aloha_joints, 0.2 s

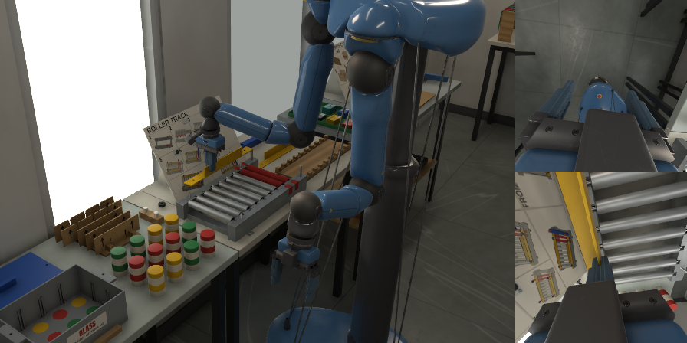R joints 13 1 112 0 -112 123, 420 -297 141, 0 0 -100, -69 73 0, 3. L joints 40 -15 127 0 -103 -1, 302 401 148, 13 11 -99, 64 -77 0, 94. Torso joints 777. Base. Camera 623 1502 1081, -18 -87 -47, -98 19 2
[0.699, -0.257, 2.220, 0.001, -1.792, -0.009, 1.00, 0.235, 0.012, 1.947, 0.000, -1.959, 2.152, 0.04, 0.777, 0.000, 0.000, 0.000]

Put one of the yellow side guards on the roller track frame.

[0.700, -0.259, 2.222, 0.002, -1.792, -0.010, 1.00, 0.170, 0.032, 1.878, 0.003, -1.908, 2.216, 0.00, 0.777, 0.000, 0.000, 0.000]
